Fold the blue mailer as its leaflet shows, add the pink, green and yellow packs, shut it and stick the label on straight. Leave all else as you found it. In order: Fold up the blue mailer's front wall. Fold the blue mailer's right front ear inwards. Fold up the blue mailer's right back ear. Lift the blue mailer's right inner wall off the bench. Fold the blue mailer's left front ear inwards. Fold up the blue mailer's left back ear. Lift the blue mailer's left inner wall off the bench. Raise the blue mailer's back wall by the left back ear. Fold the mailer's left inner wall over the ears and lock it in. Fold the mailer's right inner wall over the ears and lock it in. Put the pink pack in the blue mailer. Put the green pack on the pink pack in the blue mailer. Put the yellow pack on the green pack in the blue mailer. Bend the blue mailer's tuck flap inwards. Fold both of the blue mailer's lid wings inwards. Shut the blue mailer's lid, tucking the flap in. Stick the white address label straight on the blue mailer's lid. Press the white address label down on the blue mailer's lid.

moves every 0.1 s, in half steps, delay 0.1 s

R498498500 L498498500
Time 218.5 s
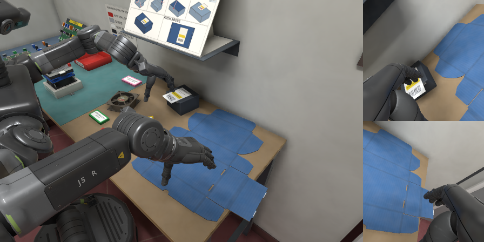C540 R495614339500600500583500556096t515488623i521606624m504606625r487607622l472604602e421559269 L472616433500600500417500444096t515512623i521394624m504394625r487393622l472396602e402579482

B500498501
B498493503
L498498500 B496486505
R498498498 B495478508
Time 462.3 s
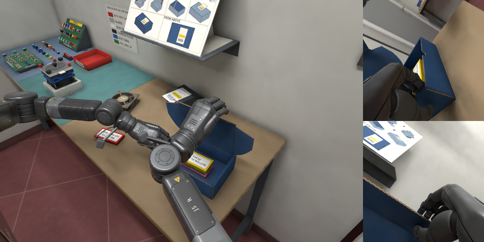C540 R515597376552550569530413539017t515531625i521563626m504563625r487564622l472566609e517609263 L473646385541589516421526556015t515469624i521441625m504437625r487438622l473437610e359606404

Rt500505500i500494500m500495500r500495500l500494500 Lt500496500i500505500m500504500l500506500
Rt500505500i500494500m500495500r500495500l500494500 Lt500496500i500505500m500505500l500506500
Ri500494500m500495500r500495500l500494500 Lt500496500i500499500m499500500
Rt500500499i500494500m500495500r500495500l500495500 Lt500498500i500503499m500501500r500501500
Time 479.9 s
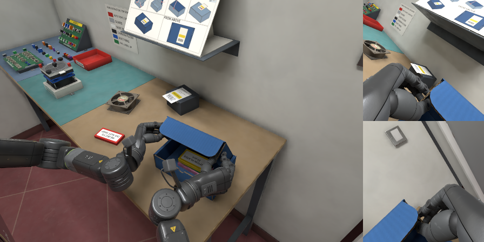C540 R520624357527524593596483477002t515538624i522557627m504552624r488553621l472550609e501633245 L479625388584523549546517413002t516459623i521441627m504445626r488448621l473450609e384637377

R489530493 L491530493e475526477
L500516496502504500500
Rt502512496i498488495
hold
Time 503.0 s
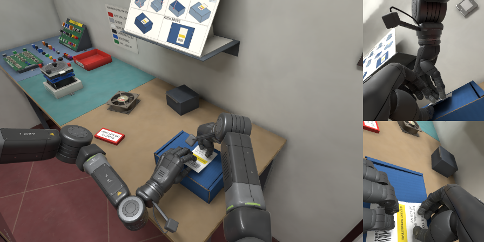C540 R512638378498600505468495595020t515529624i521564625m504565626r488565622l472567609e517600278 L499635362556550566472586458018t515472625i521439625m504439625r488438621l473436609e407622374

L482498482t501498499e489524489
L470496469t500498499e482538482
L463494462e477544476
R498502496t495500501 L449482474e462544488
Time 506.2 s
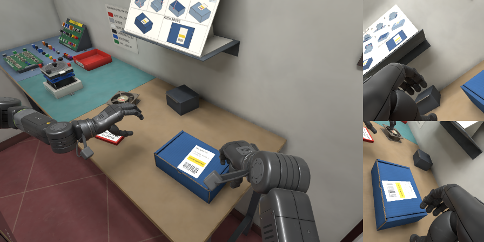C540 R525617338497598520485480597050t515515624i521579625m504580626r488580622l472581610e520590231 L453621394555570544445571456050t515486624i521421625m504421625r488420621l472418609e343610401

hold
R498498502
R495500507498502500500t500498500i500502500m500502500r500502500l500502500
R478512533494512501500t500492500i500507500m500507500r500507500l500508499
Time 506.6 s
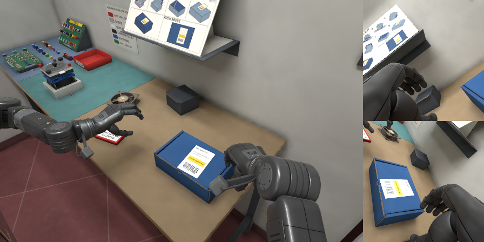C540 R526616337497598521485479597050t515515624i521579625m504580626r488580622l472581610e519590230 L453621394555570544445571456050t515486624i521421625m504421625r488420621l472418609e343610401

R457524563490522501500t500490500i500510500m500509500r500509500l500509499
R443532585488528499500
R442532591488532499500
R444532589488532499500l500501500
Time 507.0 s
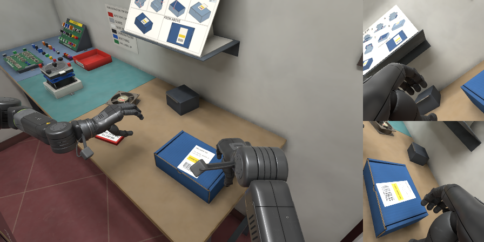C540 R520620346498599515497485599067t515506624i521588626m504588626r487588622l472591609e521592240 L453621394555570544445571456050t515486624i521421625m504421625r488420621l472418609e343610401

R444532587488532501500
R443534585486532502500
R447538579488528501500
R462550557492520499500
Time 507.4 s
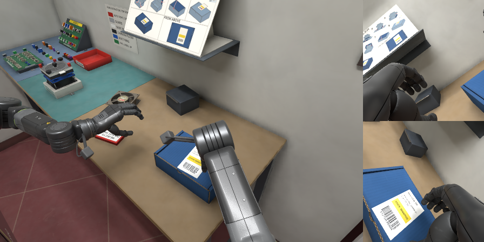C540 R509627363500600506518494598070t515504624i521589625m504589626r487589622l472592608e521596261 L453621394555570544445571456050t515486624i521421625m504421625r488420621l472418609e343610401

R479558531496512498500e486520536
R493552507
R498536498
R500520496
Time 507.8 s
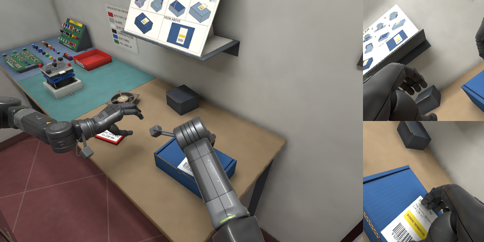C540 R504637371501600502528498596070t515504624i521589625m504589626r487589622l472591608e518600271 L453621394556570544445571456050t515486624i521421625m504421625r488420621l472418609e343609401

Rm500501500
R500510496498502502500
R500510498498506502500
R500510498498508502500m500501501
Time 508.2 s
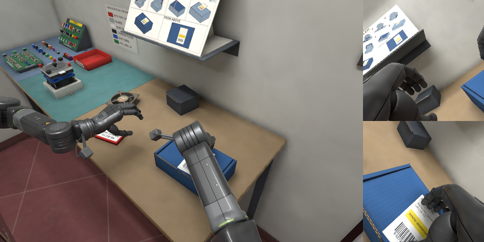C540 R504639371501600503528496596070t515504624i521589625m504589625r487589622l472591608e518601271 L452621394556570544445571456050t515486624i521421625m504421625r488420621l472418609e343609401

R500510496498508500500m500502501
R500510496498510500500
R502510496498510500500
R500510496498510502500t503501501m499502501
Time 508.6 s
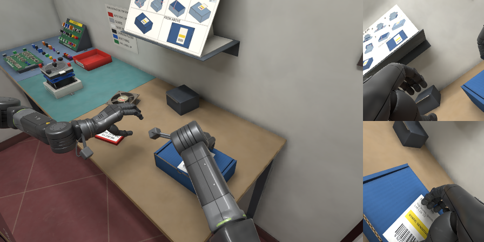C540 R504639371502600503533496594070t513504624i521589625m505589625r487589622l472591608e518602272 L452621394556570544445571456050t515486624i521421625m504421625r488420621l472418609e343609401

R502510496498508502500
hold
Rt504502500
Rt503501500i500499500m499500501
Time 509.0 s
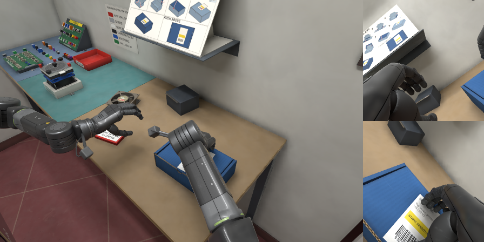C540 R504639371501600503538496593071t514504624i521589625m504590625r487589622l472591608e518602272 L452621394556570544445571456050t515486624i521421625m504421625r488420621l472418609e343609401

R500510496t502507500i500496500m499498500
Rt501514500i500492500m500495500
Ri500494500
R500510496498502500500t501510500i500498500m500496500
Rt500504500i500501500m500499500
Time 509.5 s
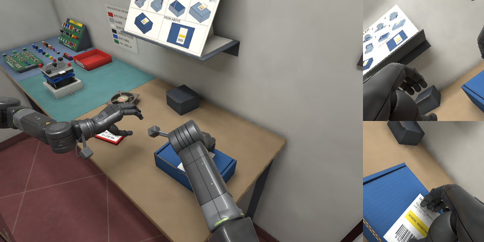C540 R504639371501600503538497592061t515509625i521584625m504587625r487589622l472591608e518602272 L452621394556570544445571456050t515486624i521421625m504421625r488420621l472418609e343609401

Rt500501500i500503500m500501500
Rt501499500
R502514498t501498500i500504500
R502520498t501497500
R502522498
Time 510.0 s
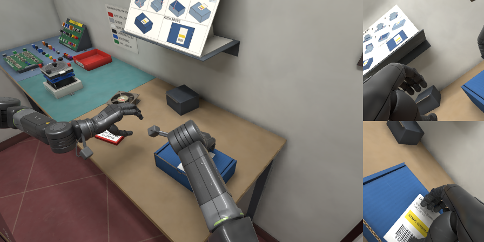C540 R504639371501600503539497592061t515510624i521585625m504587625r487589622l472591608e518602272 L452621394556570544445571456050t515486624i521421625m504421625r488420621l472418609e343609401

R500522496t500497500
R500522496498502500500i500503500
R500522496498504500500
R500522496498506500500
